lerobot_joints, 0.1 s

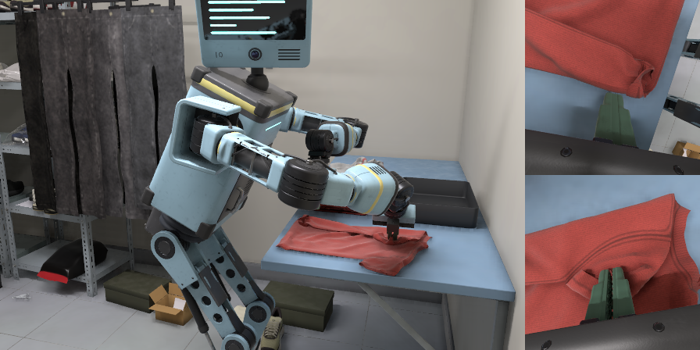R joints 103 34 -93 89 103 -53 -45, 539 -59 846, 0 57 -82, 100 2 1, 4. L joints 102 27 -89 136 73 -86 19, 296 40 883, 1 -18 -98, -100 -1 -1, 0. Torso joints 411. Base. Camera 567 -1427 1361, -29 93 -25, 96 29 0
{"right_j1.pos": 103.4, "right_j2.pos": 33.6, "right_j3.pos": -92.8, "right_j4.pos": 88.8, "right_j5.pos": 102.8, "right_j6.pos": -52.7, "right_j7.pos": -44.6, "right_grip.pos": 3, "left_j1.pos": 101.9, "left_j2.pos": 27.0, "left_j3.pos": -89.2, "left_j4.pos": 136.1, "left_j5.pos": 73.3, "left_j6.pos": -85.7, "left_j7.pos": 18.9, "left_grip.pos": 0, "t1.pos": 411.1, "forward.pos": 0.0, "left.pos": 0.0, "turn_left.pos": 0.0}

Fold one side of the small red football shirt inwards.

{"right_j1.pos": 103.5, "right_j2.pos": 33.3, "right_j3.pos": -92.9, "right_j4.pos": 88.9, "right_j5.pos": 102.3, "right_j6.pos": -52.6, "right_j7.pos": -44.1, "right_grip.pos": 5, "left_j1.pos": 101.9, "left_j2.pos": 27.0, "left_j3.pos": -89.2, "left_j4.pos": 136.1, "left_j5.pos": 73.3, "left_j6.pos": -85.7, "left_j7.pos": 18.9, "left_grip.pos": 0, "t1.pos": 411.0, "forward.pos": -0.1, "left.pos": 0.0, "turn_left.pos": 0.0}
